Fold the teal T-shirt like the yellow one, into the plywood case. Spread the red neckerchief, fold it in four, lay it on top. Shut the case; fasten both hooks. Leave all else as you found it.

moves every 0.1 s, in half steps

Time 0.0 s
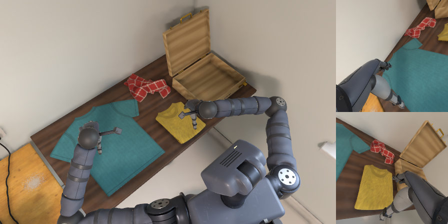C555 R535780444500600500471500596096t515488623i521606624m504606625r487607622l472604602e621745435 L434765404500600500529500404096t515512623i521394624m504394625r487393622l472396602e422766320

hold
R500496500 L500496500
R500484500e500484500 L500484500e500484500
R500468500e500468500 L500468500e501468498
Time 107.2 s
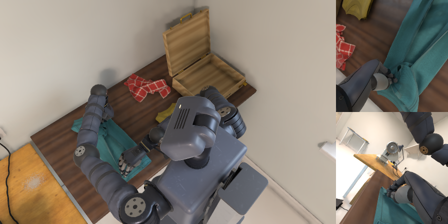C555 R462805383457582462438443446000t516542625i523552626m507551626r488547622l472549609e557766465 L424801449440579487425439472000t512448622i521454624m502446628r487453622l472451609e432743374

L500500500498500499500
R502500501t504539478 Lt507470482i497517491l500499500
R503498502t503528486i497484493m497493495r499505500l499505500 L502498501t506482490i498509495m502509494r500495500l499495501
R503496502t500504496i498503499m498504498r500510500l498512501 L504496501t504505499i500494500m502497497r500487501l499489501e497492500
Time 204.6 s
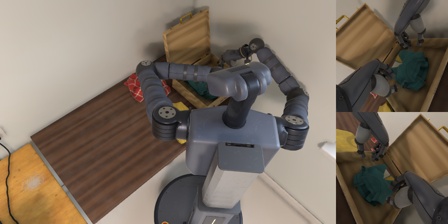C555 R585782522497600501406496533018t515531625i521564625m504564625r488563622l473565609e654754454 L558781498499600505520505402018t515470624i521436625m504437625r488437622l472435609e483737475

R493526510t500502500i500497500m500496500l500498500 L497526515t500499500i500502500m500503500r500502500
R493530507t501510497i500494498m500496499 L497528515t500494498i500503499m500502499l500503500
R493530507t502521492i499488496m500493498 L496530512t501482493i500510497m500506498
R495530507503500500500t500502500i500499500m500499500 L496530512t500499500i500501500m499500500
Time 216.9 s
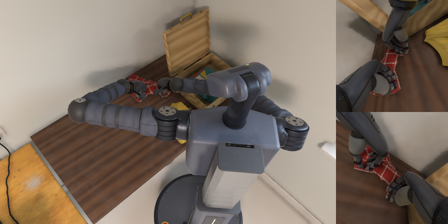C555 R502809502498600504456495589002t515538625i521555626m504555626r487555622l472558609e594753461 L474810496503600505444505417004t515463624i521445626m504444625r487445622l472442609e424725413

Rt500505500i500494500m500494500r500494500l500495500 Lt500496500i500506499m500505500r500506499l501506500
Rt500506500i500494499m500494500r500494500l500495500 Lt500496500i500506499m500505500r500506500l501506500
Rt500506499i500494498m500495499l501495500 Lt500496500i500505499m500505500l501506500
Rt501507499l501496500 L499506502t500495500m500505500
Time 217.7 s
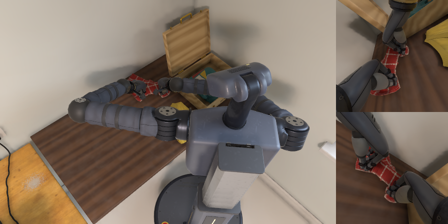C555 R502810502498600505456495589000t514549622i521548625m503548626r487547622l473549609e593753461 L474809496503600505444506417000t515459626i522450626m504452626r487453622l473451609e424726413

Lt505461480i497522489m501511494
Rt506531481 Lt506458477i496524488m501511493
hold
hold
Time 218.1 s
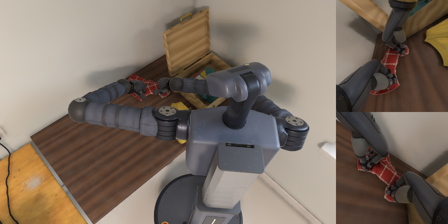C555 R502810502498600505456495590000t514549622i522548625m506549625r487547622l473549609e593753461 L474810496503600505444506417000t514453624i522450626m506453625r487453622l473452609e424726413

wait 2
R500500500 L500500500
R500494500 L500494500
R502488501 L500488500t506463479
R503484500 L500484497
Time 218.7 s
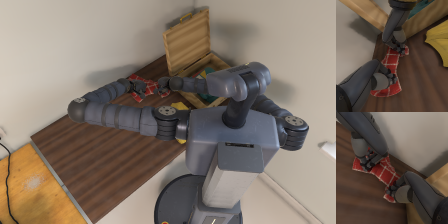C555 R502808502498600504456495590000t514549622i522548625m506549625r487547622l473549609e594753461 L474808496503600505445506417000t514453624i522450626m506453625r487453622l473452609e424725413

R502482497502500501500 L500480497498500499500
R501480498 L501478498
R501478498 L500478497t501504500i499500500m498497500r500496500l500496500
R500474497 L498476496
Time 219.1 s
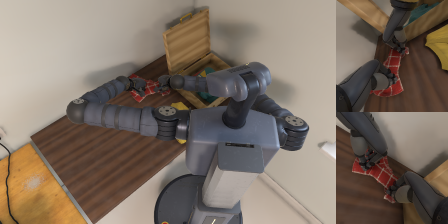C555 R503804502497600505456494589000t514549622i522548625m506549625r487547622l473549609e595751462 L474804495503600504445505417000t515455625i522449626m505451625r487452622l473450609e423724411

R501470496 L498472496
R502468497 L499468494t501493497i499505498m500501499
R502466497500496500500 L496464492500498500500t502487496i499508497m501502499
R502460494500492500500e509476511 L492460490t502490497i499506498
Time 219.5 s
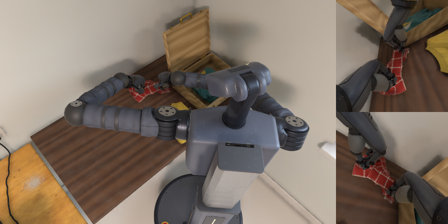C555 R503796501497600505454494589000t514549622i522548625m506549625r487547622l473549609e596749463 L473796494503600504445505416000t514456624i522449626m504450625r487449622l473448609e423722407

R501454491500488500500 L492454487500496500500t501496499i499503499m500501500
R500450493500486500500 L490450483t501500499i499502499m499500500
R499448492498482499500 L487446481499496502500i500501499
R500444490500480500500e516456516 L483444479499494502500t501499499
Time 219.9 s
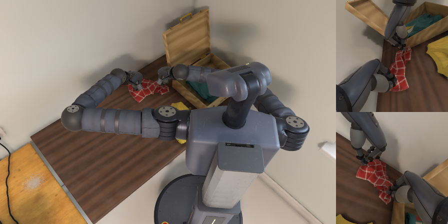C555 R503785499497600504443495582000t514549622i522548625m506549625r487547622l473549609e598743466 L470785490502600504448505415000t513459624i521451625m503450625r487449622l473448609e422719400

R500442490500478500500e517446517 L482444477500494500500t501497499m501500500
R500442490500478500500e515452513 L483444476500494500500
R498444489500480500500e512450511 L483444476498494499500
R497444491499480502500e510446510 L482444477498494499500
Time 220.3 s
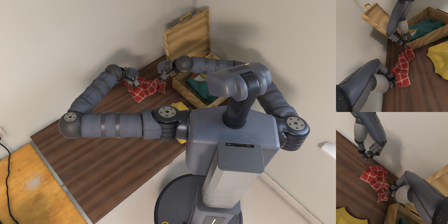C555 R502772497496600504431494572000t514549622i522548625m506549625r487547622l473549609e602732469 L466772485503600504452505412000t513459624i521451625m504450625r487449622l473448609e422716390

R497444491499480502500e511448508 L477444477501492498500e504500456
R496446488500480503500e509444504 L477446474503492500500t501497499e508498454
R493446485502478504500e509444501 L476446471503494500500e507498451
R493444485502478504500e512446501 L475446470504492498500
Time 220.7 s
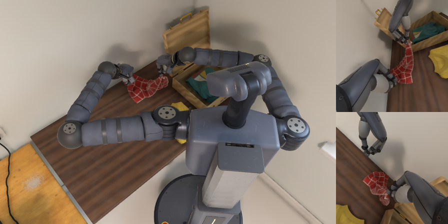C555 R501760494493600504420492560000t514549622i522548625m506549625r487547622l473549609e604719470 L460760479503600507457507410000t513459624i521451625m504450625r487449622l473448609e424715380

R495446487502478504500e510458500 L475446470504492498500
R495448487504478505500e508460499 L475448470504492498500
R494450488504480505500e507462497 L475450473504494498500
R494450488502482504500e505468496 L477450474504494498500i501498500
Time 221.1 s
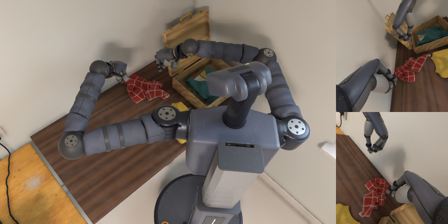C555 R499748491489599506412488546000t514549622i522548625m506549625r487547622l473549609e606710470 L455748473504599510463511408000t513459624i521451625m504450625r487449622l473448609e427715370

R494452491502484504500e503468495 L479452478504494498500
R496454492503484507500e506464495 L482454480505494496500
R497454493503484507500t501494502i499503501m498501500r500504500l500504500e509462494 L485456483506496499500
R499458492502486504500e505468493 L487458484506496499500
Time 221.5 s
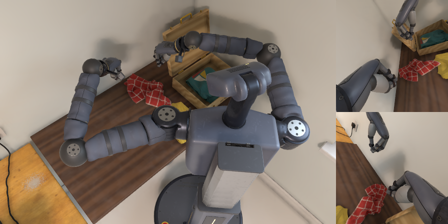C555 R498738489485599506408484535000t514548623i522550626m505550626r487549622l473551609e607702469 L451738468505599515467516407000t513459624i522451625m504450625r487449622l473448609e429716365

R499460492502488504500e503478495 L489460485504496498500
R497462493501490506500t502504499i498495498m500498499e506478495 L486462485504496498500
R498464496501490506500t502505498i499494498e507474493 L486464488506496499500
R499466494501490506500t502501499i500496499m500499499e505484496 L491466489506498499500
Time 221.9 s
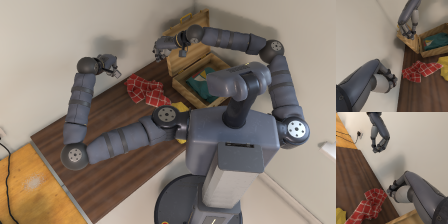C555 R497730488481598506406480527000t513548623i522551626m504550626r487551622l473553609e608696467 L448730466506598519470520407000t513459624i522451625m504450625r487449622l473448609e430717362

R499468494501490506500t501496500i500499500m499501500e505486496 L494468488504498498500i500497500
R500470497501492506500t501495501i500501500e505480493 L492470490504498498500
R500474497501492506500i500501500e502488497 L491472492504498498500t500498498
R500476497501494506500t501499500i500499500 L493476493504498498500
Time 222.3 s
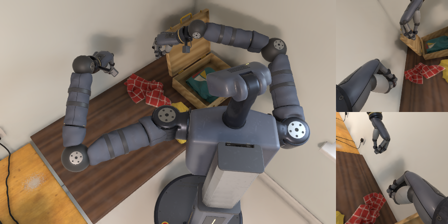C555 R497724487476597505405476521000t513547622i522551626m503550626r487551622l473553609e609693466 L447724463507597522471523407000t513459624i522451625m504450625r487449622l473448609e431717361

R500478497500494503500t500498500 L495478494506498499500t500497498i501498500m500501499
R501480498500496503500i500499500e502492497 L496480495t500496499
R500488497t500498500e502490497 L498488496
Rt500498500e501496498
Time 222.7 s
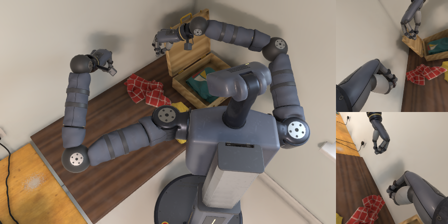C555 R497720487474597505405474518000t513546621i523551626m503550626r487551622l473553609e610692466 L446720463507597524472525407000t513459623i522451625m504450625r487449622l473448609e431718360

R500500500500498500500 Lt501496499m500501500
Ri501500500
R500500500t500498500
L503502502500498500500i501497501l500499500
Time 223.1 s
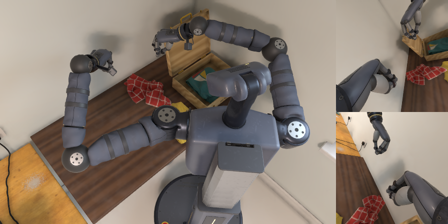C555 R497720487474597505405474518000t513546621i523550626m503550626r487551622l473553609e610692466 L446720463507597524472525407000t513459623i522451625m504450625r487449622l473448609e431718360

Ri500501500 L511516512497496500500t500503500i501492501m500495500r500495500l499495500
L517532524494496501500t500514501i501483502m500486501r500490500l499487501
L525544534494494501500t500521500i501479501m500482500r500478501l500486500
L527552538492492501500i500481499m500487499r500484500l500488500
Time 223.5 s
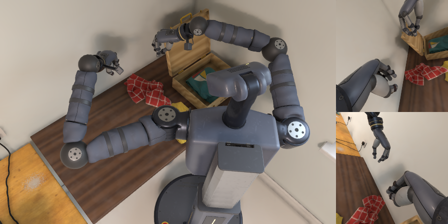C555 R497720487474597505405474518000t512544621i523548625m503551626r487551622l473553609e609692466 L450728468506598520476521405024t513474624i523434627m504435625r487434623l472435610e430716362

Ri501503501 L529560539491492503500t501510500i499489499m500490500r500489499l501492499
L529566542492492501500t501503500m500495500r500497499l500493499
L531570543492492501500i499500499
L531574543492492501500l500497500
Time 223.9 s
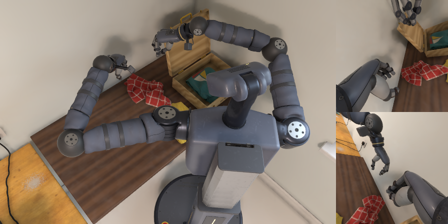C555 R497720487474597505405474518000t512544621i523550625m503551626r487551622l473553609e609692466 L456743478503599513482513403036t514479624i522428626m504429625r487428621l472427609e427712371

L529580542493492503500t500499500
L527582541493492503500i499500500
L525584537494492501500t501499501i499501500
L522586532497494500500
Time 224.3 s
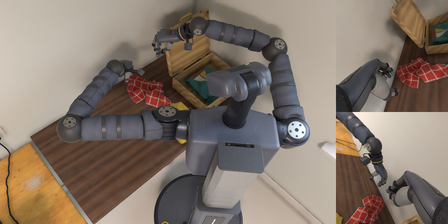C555 R497720487474597505405474518000t512544621i523550625m503551626r487551622l473553609e609692466 L462762486502600508487508401035t515479624i521428625m504429625r487428622l472426609e423712384

L519584528497494500500
L518582527499494502500
Ri500501500m500499499 L514582525499494502500
L514578522
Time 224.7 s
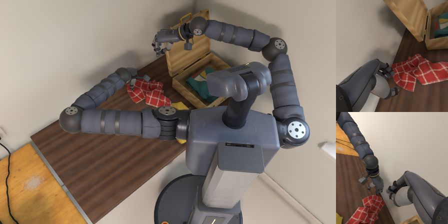C555 R497720487474597505405474518000t512544621i523549625m503551626r487551622l473553609e609692466 L465781492501600506491506401034t515478625i521429625m504429625r487428622l472426609e422715396

L512572518499496502500
L508568513
Ri500503501 L506560512500498500500
L504548508500498500500
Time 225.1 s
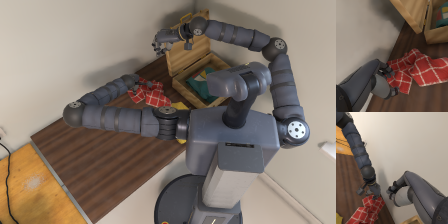C555 R497720487474597505405474518000t512544621i523549625m503551625r487551622l473553609e609692466 L467795495501600505493505400034t515478625i521429625m504429625r487428622l472426609e422720404

Rm501499500 L502528504500498500500
hold
hold
L501498498
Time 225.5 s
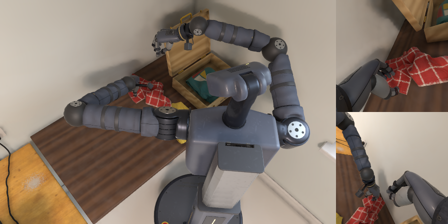C555 R497720487474597505405474518000t512544621i523550626m503551626r487551622l473553609e609692466 L467797495501600506494506400034t515478625i521429625m504429625r487428622l472426609e423721406

hold
hold
L500508500
L500518500
L500526497
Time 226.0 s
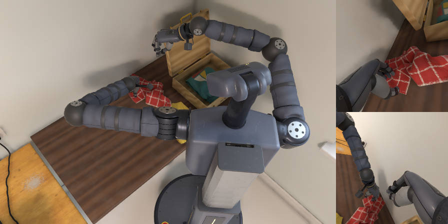C555 R497720487474597505405474518000t512544621i523550626m503551626r487551622l473553609e609692466 L467799495501600506494506400034t515478625i521429625m504429625r487428622l472426609e423722407

L500528497
Rm500498499 L500528500
L500528500
Rt501501500 L498526499
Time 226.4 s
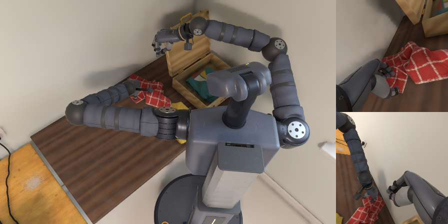C555 R497720487474597505405474518000t512544621i523550626m503551626r487551622l473553609e609692466 L467805495501600505494506400034t515478625i521429625m504429625r487428622l472426609e423724409

L498522499
L501512498
hold
hold
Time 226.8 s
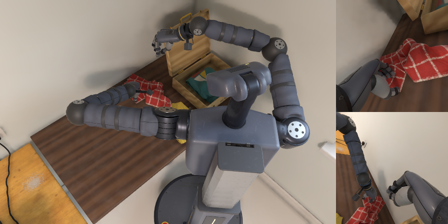C555 R497720487474597505405474518000t513544621i523550626m503551626r487551622l473553609e609692466 L467809495501600505494506400034t515478625i521429625m504429625r487428622l472426609e423724410

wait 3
L500502500
L500504500
hold
L500502500
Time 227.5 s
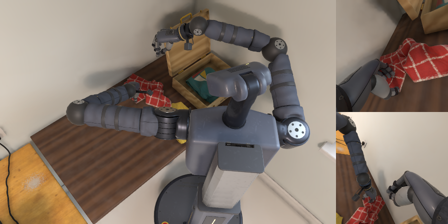C555 R497720487474597505405474518000t513544621i523550626m503551626r487551622l473553609e609692466 L467809495501600506494506400034t515478625i521429625m504429625r487428622l472426609e423725410

L500502500
L500502500
L500502500
L500504500
hold
Lt500499499
L500506500
hold
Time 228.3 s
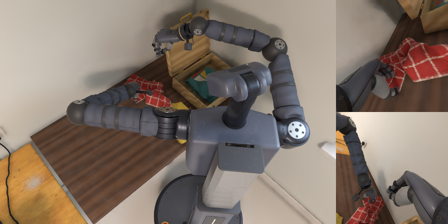C555 R497720487474597505405474518000t513544621i523550626m503551626r487551622l473553609e609692466 L467810495501600505494505400034t515478624i521429625m504429625r487428622l472426609e423725410

hold
Lt501497500i500504500m500504500r500504500l500504500
Li500505500r500505500l500505500
Lm500505500r500505500l500505500
Lt500497501i500505500m500505500r500505500l500505500
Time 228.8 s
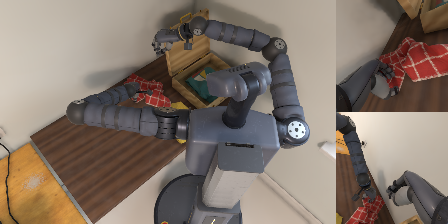C555 R497720486474597505405474518000t513544621i523550626m503551626r487551622l473553609e609692466 L467810495501600505494505400029t515477624i521434625m504433625r487433622l472431609e423725410

Lt500497501i500505500r500505500l500505500
Lt500496500i500505500m500505500r500505500l500505500
Lt501494500i500505500m500505500r500505500l500505500
L499504502t501493500i500505500m500505500r500505500l500505500
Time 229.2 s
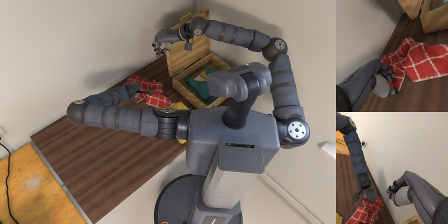C555 R497720486474597505405474518000t513544621i523550626m503551626r487551622l473553609e609692466 L467809495501600505494505400020t514475625i521440625m504439625r487439622l472437609e423725410

Li500505500m500505500r500505500l500505500
L499504502t500493500i500505500m500505500r500505500l500505500
Lt500493500i500505500m500505500r500505500l500505500
Lt500493500i500506500m500505500r500505500l500505500
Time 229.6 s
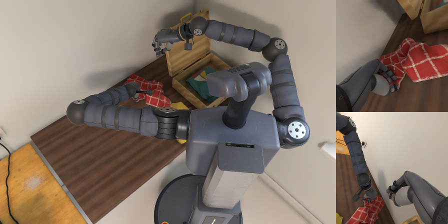C555 R497720487474597505405474518000t513544621i523550626m503551626r487551622l473553609e609692466 L467809495501600505494505400008t515469625i521446626m504445625r487446622l472444609e423725410

Lt500492499i500506499m500505500r500505500l501506500
L499506502t500492499i500506499m500505500r500505500l501506500
Lt500492499i500505499m500505500r500505500l501505500
Lm500505500
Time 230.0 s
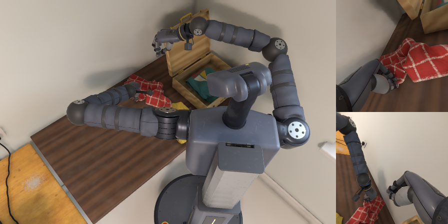C555 R497720486474596505405474518000t513544621i523550626m503551626r487551622l473553609e609692466 L467809495501600505494506400000t515464625i521450625m504450626r487452622l473450609e423725410

hold
Lt501485495i499507497m500504497
Lt503471488i498515493m501507495
Lt505459479i497521489m501511493
Lt506458477i497523488
L497504500
